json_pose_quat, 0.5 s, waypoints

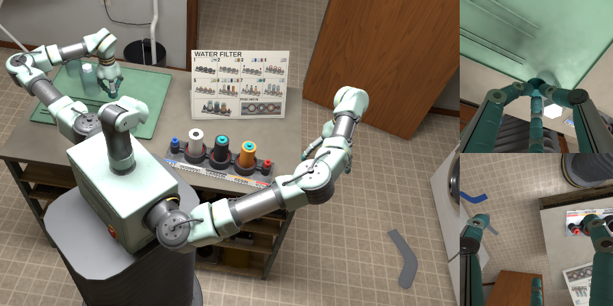R 599 -283 321, 0 0 -100, 0 100 0, 142, tips 0 -82 147, 71 41 147, -71 41 147. L 286 521 175, 0 0 -100, 99 13 0, 10, tips 0 13 146, 12 -7 146, -11 -6 146. Base. Camera -267 -609 1321, 48 41 -78, 73 -68 9
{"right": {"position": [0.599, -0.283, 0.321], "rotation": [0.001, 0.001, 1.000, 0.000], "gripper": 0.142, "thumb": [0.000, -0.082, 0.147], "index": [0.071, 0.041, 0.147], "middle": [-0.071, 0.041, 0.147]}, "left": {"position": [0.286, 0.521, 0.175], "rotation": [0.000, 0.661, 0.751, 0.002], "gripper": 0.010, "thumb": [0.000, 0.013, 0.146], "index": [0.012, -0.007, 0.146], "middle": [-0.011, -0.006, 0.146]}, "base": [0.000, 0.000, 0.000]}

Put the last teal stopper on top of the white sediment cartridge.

{"left": {"position": [0.361, 0.329, 0.205], "rotation": [0.000, 0.664, 0.748, 0.000], "gripper": 0.000, "thumb": [0.000, 0.006, 0.142], "index": [0.002, -0.001, 0.140], "middle": [0.000, 0.000, 0.140]}}
